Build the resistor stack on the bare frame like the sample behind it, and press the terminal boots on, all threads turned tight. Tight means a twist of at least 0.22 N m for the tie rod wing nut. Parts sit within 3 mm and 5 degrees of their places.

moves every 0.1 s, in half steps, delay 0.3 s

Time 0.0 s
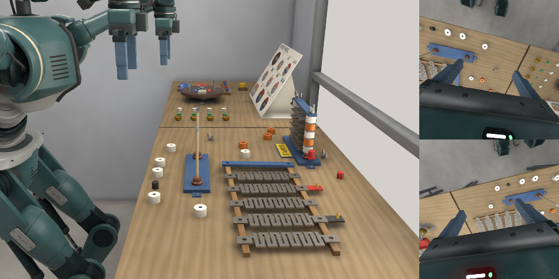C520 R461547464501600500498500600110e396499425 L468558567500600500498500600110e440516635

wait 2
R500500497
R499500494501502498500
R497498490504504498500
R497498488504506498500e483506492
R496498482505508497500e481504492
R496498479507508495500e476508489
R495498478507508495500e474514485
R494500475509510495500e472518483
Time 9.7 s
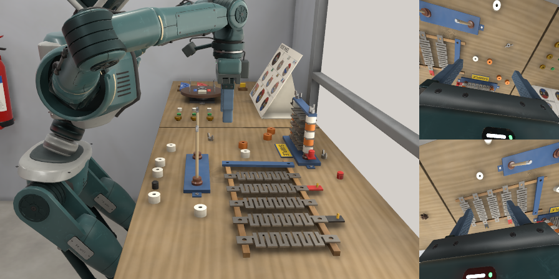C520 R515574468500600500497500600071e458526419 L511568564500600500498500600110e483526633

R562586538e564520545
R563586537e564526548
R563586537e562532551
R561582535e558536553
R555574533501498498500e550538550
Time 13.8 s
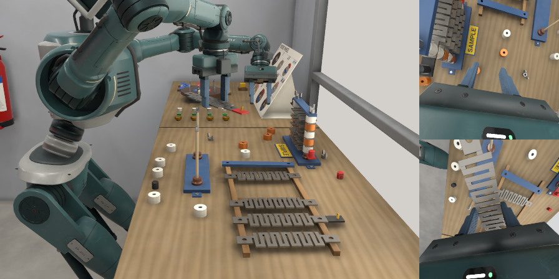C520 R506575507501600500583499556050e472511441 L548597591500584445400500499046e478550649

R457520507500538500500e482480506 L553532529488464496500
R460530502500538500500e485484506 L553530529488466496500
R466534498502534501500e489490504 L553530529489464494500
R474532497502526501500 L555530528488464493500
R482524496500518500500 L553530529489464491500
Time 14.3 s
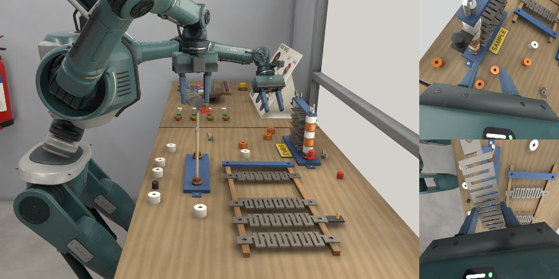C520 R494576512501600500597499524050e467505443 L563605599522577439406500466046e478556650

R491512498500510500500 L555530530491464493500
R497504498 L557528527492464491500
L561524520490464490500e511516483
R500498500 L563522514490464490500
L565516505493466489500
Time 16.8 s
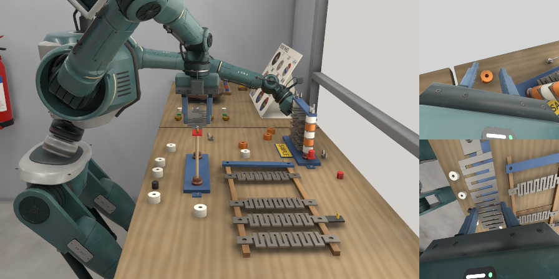C520 R496590511501600501600499502050e472507445 L600618608572557460452500412046e488569637

Re500502500
hold
hold
hold
R500522500 L499518502
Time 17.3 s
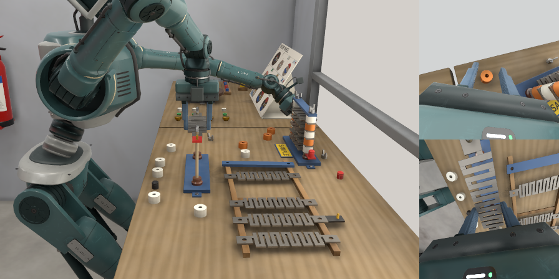C520 R496594512501600501600499502050e473507447 L600618608572557460452500412046e488569637

R500546500e527524501 L497536500
R500570500e543544501 L498544499
R501582498e550560498 L500538500500500500460
R500588500e550570498 L500522500500500500460
R500584500e544572499 L500508500500500500460
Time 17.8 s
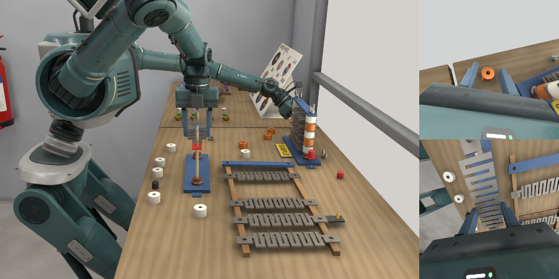C520 R496600512501600501600499502050e475510447 L599623609572557460452500412046e488571636

R500570500e534564499 L498504499499500502465
R500552500502500501516e524552496 L497500498499500502500
R500528500e512530494 L495486496
Re502510497 L491470495500502500500
L475460490500506500500
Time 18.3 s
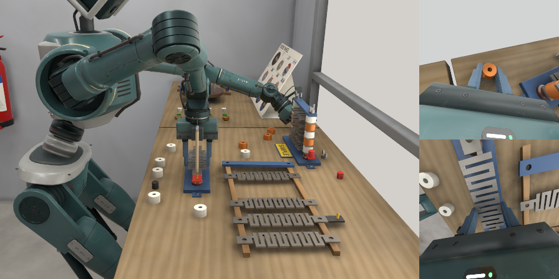C520 R496622511501600501600499502050e488527447 L600627609572557460452500412029e488575634

R499496502 L452464483500510500500
R499482502 L430468476500514500500
R499462502 L414470468500518500500
R499436502 L403470462498520499500
R498418503 L400470462500520500500
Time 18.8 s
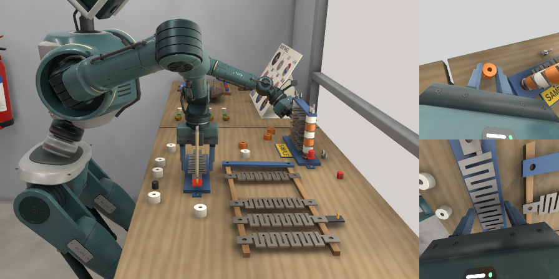C520 R496623512500600501600500502066e489531446 L592620606570557457448500415028e484568642

R498408503 L400470459500522500500
R496408499501500498500 L402468456500524500500
R497428485506498499500 L403466455500526500500e452476531
R499456469509494502500 L404462450500528500500e456476527
R503490451513492503500e453526427 L405462446500532500500
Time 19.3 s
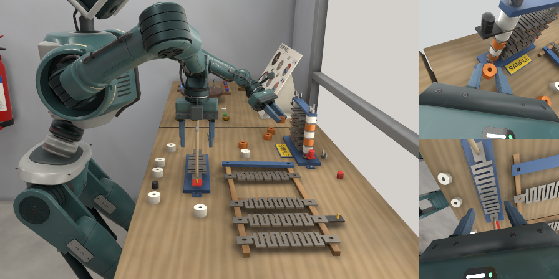C520 R496604512500600502600500502066e483523443 L566612596561557445433500425028e470558658

R505514435519490502480e441550413 L409462444499534502500
R508532422522490502500 L412456441500536500500
R507544414523488503500 L411456438500538500500
R508548409525488504500 L413456439500540500500
R508548409525488504500 L413456439500540500500
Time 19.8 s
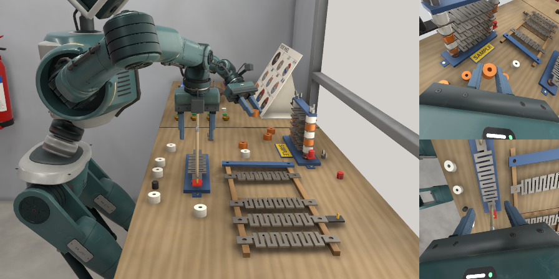C520 R496598500499599514600499509061e471527427 L541602583544557431416499446028e459553665

R508546409523486503500 L413456439500538500500
R506546411523486503500 L414456438500534500500
R507544417522488505500 L418458436499530502500e515482491
R508540422519488505500 L422460434499526502500e519478489
R507530439515490504500 L428462436498520499500e520472485
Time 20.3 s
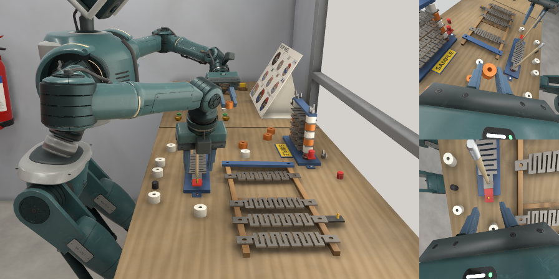C520 R498610476493593536598500520046e447549408 L517591567519557420403500477028e456552666

R503520457510494503500 L435466441498514499500e518476486
R502508478 L450472453500508500500
R501502493 L466482466500506500500
L484492482
hold
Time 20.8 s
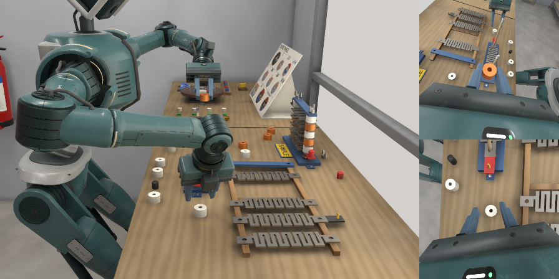C520 R499619460487587548596500528046e438556405 L497581551503557418400500496028e460546663

L500498500
hold
hold
R502518501
R502536504
R502542504
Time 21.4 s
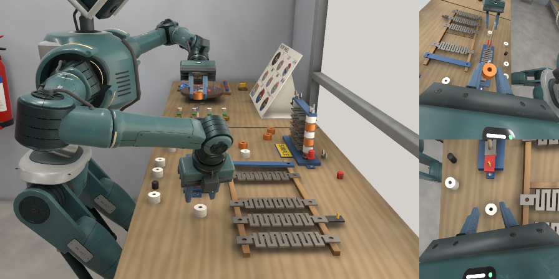C520 R499619459487587548596500528046e438556405 L494580548502557418400500498028e462544661

R502536501e512506501
R500522500e506508499
Re501504498
R500500500
R500500500500500500460
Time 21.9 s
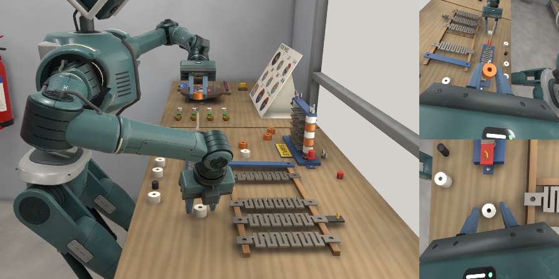C520 R499627460486587548596500528046e441556406 L494580548502557418400500498028e462544661

R500500500500500500460
R500500500500500500460
R500500500500500500465
hold
hold
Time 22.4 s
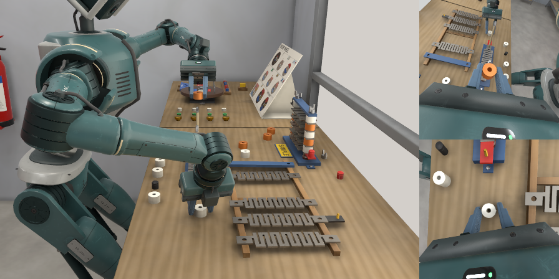C520 R499627460486587548596500528031e441557406 L494580548502557418400500498028e462544661

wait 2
R500496500
R499480502
R499460507
R499438524
R498422542
R498412554
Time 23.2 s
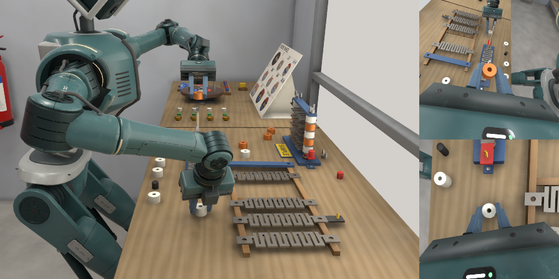C520 R499626460486587548596500528028e440557406 L494580548502557418400500498028e462544661

R497408562
R496406563
R496408563
R497412562
R498418557
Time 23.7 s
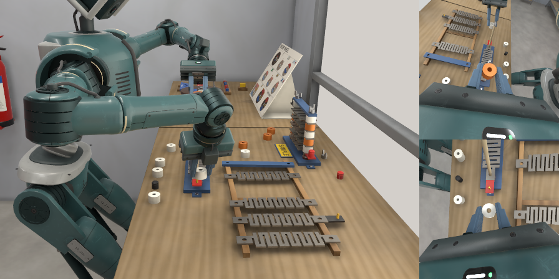C520 R499608470487587548596500528028e442554406 L494580548502557418400500498028e462544661

R498434544
R498454532
R499478514
R499494504
R500500500
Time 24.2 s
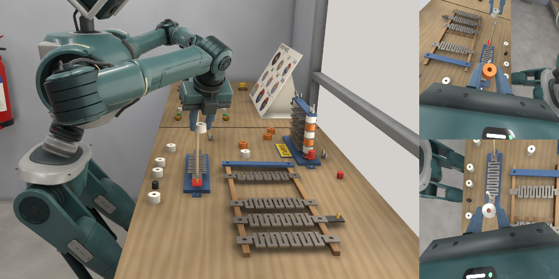C520 R498583487487587548596500528028e451546410 L494580548502557418400500498028e462544661

hold
hold
R494506518 L501502483
R488510534 L500506464
R488512534 L499508456
R491510524e509488507 L499508459
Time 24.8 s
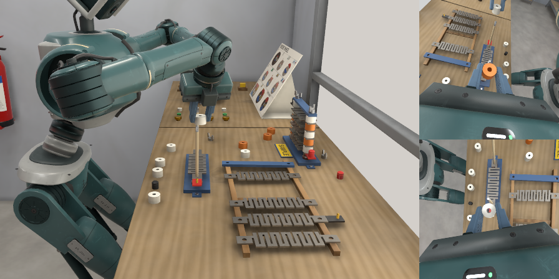C520 R498580489487587548596500528028e452545410 L494580548502557418400500498028e462544661

R494512513 L499508469
R498512506 L499508482
R500512500 L501510493
R501512498 L501512498
L500512500
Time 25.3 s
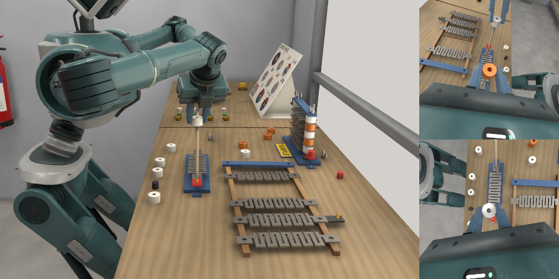C520 R496583496486587548596500528028e455543412 L494582538502557418400500498028e471540654

L500510500
R500500500 L500508500
hold
hold
R498504499501498496500 L503506500499500507500
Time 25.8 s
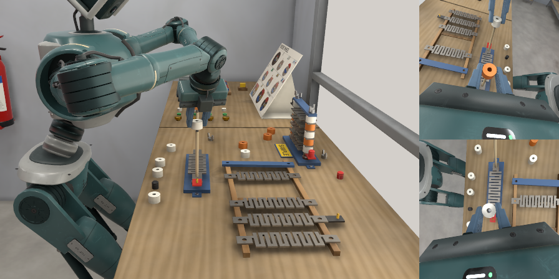C520 R496585496487587548596500528028e455544412 L494585537502557418400500498028e472541654

R496510499503498490500 L504510501499500512500
R494518498503500492500 L506516499
R494524498 L506522499e504502498
R496528499498498506500 L503526500500498497500
R497532500497498508500 L503526500499498494500
